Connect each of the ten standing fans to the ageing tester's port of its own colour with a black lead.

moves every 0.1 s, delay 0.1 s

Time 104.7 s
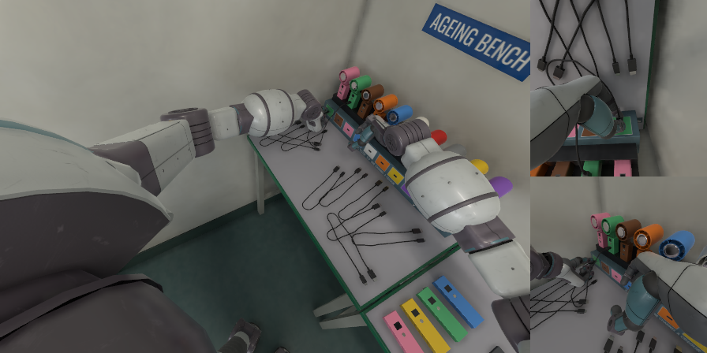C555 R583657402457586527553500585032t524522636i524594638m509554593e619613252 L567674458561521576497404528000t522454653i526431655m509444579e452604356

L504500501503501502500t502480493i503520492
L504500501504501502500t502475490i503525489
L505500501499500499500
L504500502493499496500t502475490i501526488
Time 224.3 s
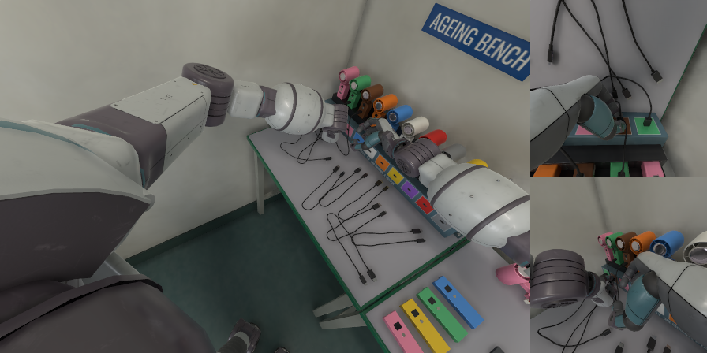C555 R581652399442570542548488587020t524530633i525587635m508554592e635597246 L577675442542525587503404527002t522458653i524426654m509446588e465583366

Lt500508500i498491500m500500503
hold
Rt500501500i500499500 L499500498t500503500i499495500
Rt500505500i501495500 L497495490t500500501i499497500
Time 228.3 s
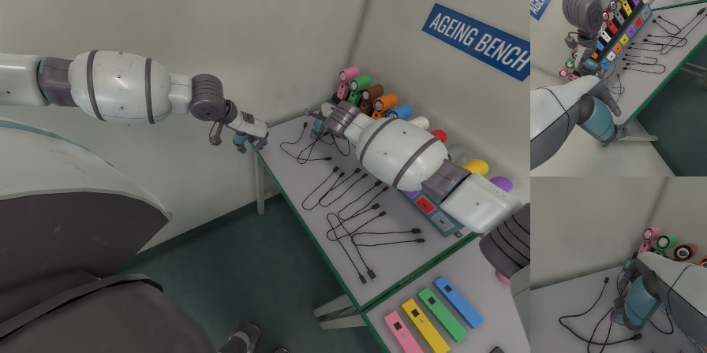C555 R541658416483597518537489592010t524537633i527580635m508554593e601590289 L486647379492599508406495465011t521464654i523420655m509446593e363552334

R458530517492499485500e436498536 L481527505483475484500
R472530511495499489500 L482525505484476485500
R487526506 L485522503486479487500
R495520502499500498500 L488518502489483490500
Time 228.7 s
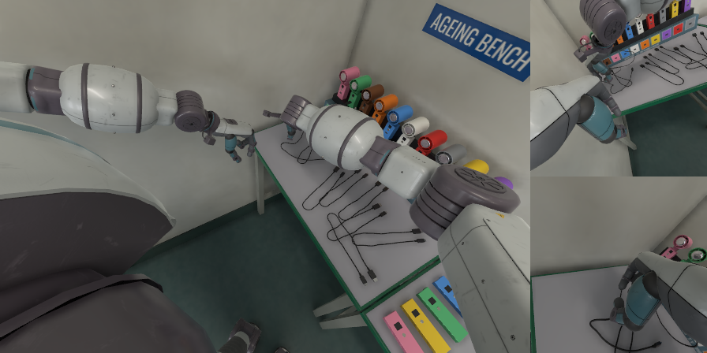C556 R526670422502600508533492594010t524537633i527580635m508554593e580591299 L480657380515598486424502435011t521464654i523420655m509446593e360550330

R501511500500500499500 L491513502492488493500
L494509502495492495500
hold
L499502500
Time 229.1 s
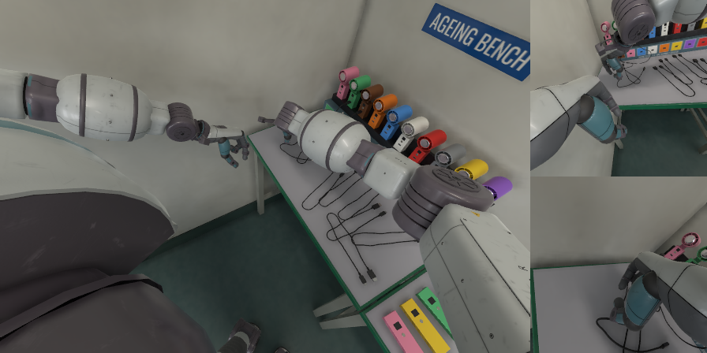C555 R526674422503600508533491594010t524537633i527580635m508554593e578592299 L477662380527594479436502423011t521464654i523420655m509446593e359550329

L500500499500500500500
hold
R500500500
hold
Rt500502500i500499500 L500499499
L503493492
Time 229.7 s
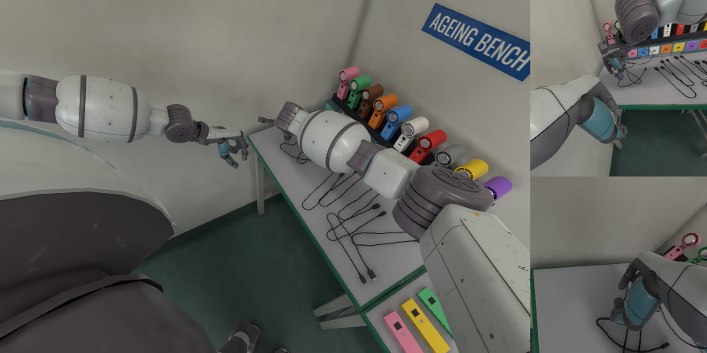C555 R526674422503600508533491594010t524537633i527579635m508554593e578592299 L477662380528594479436502423011t521464654i523420655m509446593e359550329

Rt500504499i500497499m500500498 L506485482
Rt500502500i500498500m500501500 L509476470
R500498498t500502499i500497499m500500499 L510470463
R503493491t500499501i500500501m500500501 L511470463
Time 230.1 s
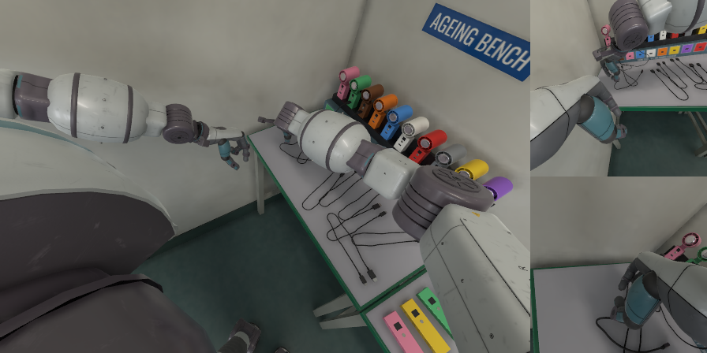C556 R526674422503600508533491594006t525540633i527577635m508555592e578592299 L480655372528594479436502423011t521464654i523420655m509446593e356545326

R507487482500501501500t499500500i500499500 L510474468
R517483472501502502500t500504499i501495499m500500498e542496484 L508481476
R526482465501502504500t500500501i500500501m500500501e552495477 L505487483
R536481458501502504500t500499501i499502501m500500501e559496469 L503494491
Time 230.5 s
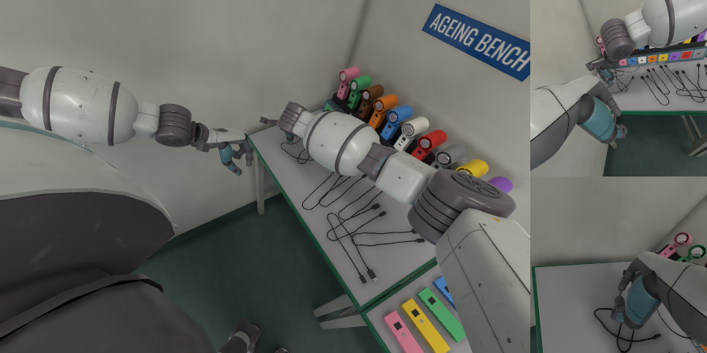C555 R530668414502600510535490593002t524542632i527574634m508554591e593591293 L483645360528594480436502423011t521464654i523420655m509446593e354540323

R541481455500503505500i499503501e559497462
R544483453500503505500e558497458
R545484454500503505500e555495455 L500500500
R546485454501503505500e552494452
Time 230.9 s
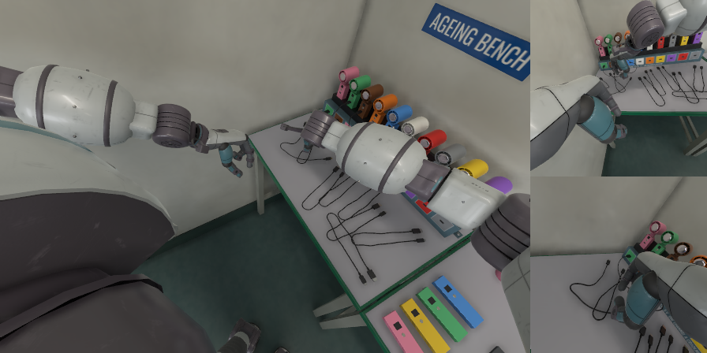C555 R546661396496599512539491592005t524540633i526577636m508554593e617590277 L483644359528594479436502423011t521464654i523420655m509446593e354540323

R547486454501503505500e549493450
R548487454500503505500e545492447
R549488455500503505500e542491445
R549486456501503505500e539488443
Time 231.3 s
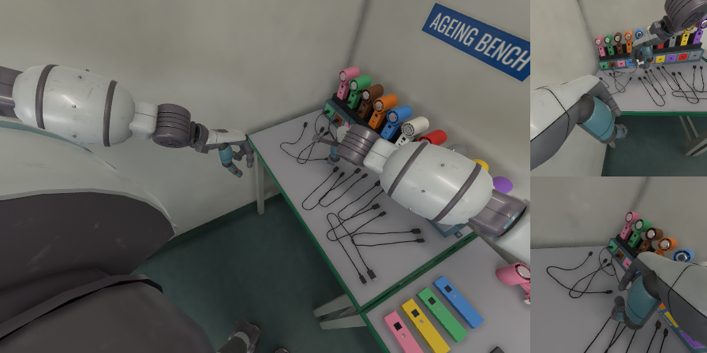C555 R564655378490599514543492590005t524540633i526577636m508554593e635587255 L484644358528594479436502423011t521464654i523420655m509446593e354540323

R548489454501503505500e536487441
R548488455501503505500e532486439
R549488456501503505500e528484438
R549489456500503505500e525482437
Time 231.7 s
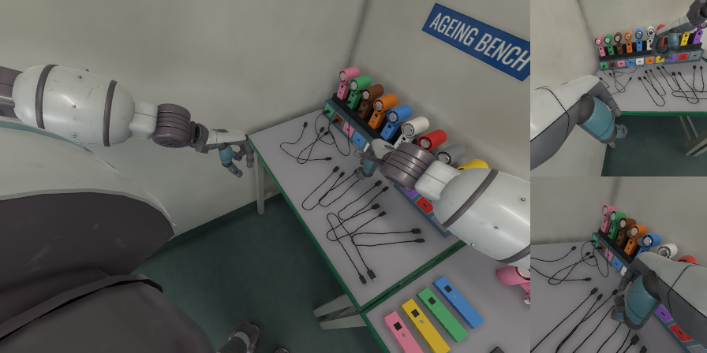C555 R584650360484597517548493588005t524540633i526577636m508554593e649581231 L484644358528594479436502423011t521464654i523420655m509446593e354540323

R549490455500504505500e521480437
R549489456501504505500e517478436
R549489456501503505500e514476436
R549490456501503505500e510475437
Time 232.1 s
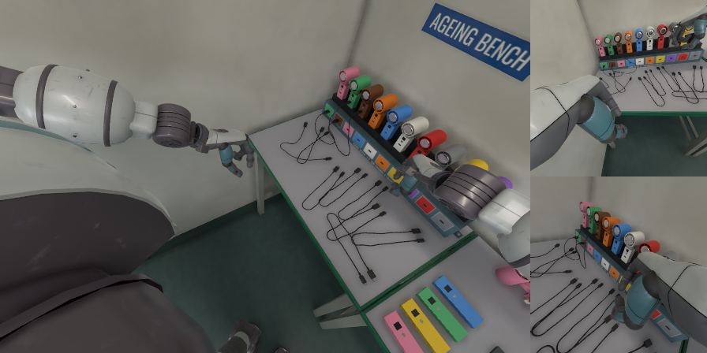C555 R604646342478596519552495585005t524540633i526577636m508554593e656573205 L484644359528594479436502423011t521464654i523420655m509446593e354540323

R549491456501503505500e506475439
R549489457502503505500e503473440
R549490457501503506500
R548491457501503505500
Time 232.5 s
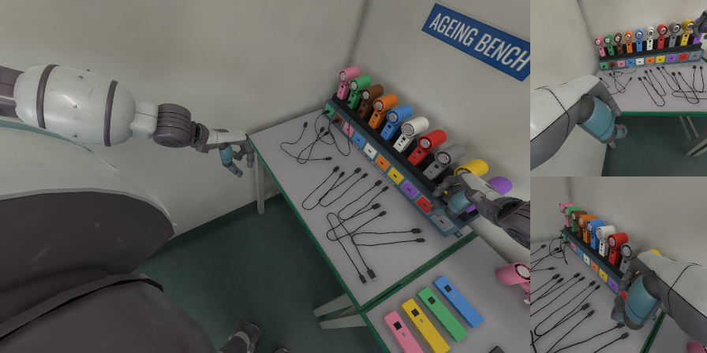C555 R623641324473594522556497583005t524540633i526577636m508554593e658562180 L484644358528594479436502423011t521464654i523420655m509446593e354540323

R547490460501503505500
R540493465501503504500
R533494472501502503500
R522496480501501502500
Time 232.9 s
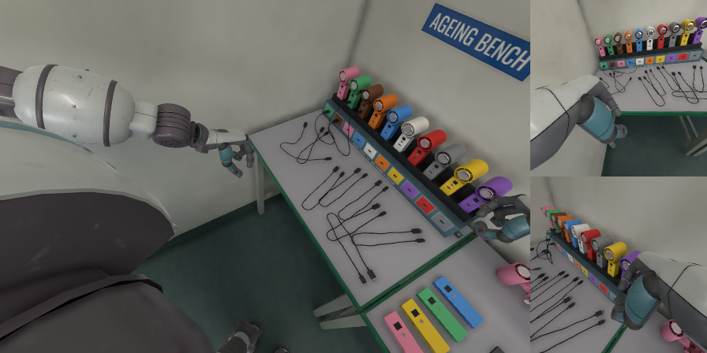C555 R641638309468591525560499580005t524540633i526577636m508554593e655554163 L483644358528594479436502423011t521464654i523420655m509446593e354540323

R516497487500501502500
R508499494
hold
hold
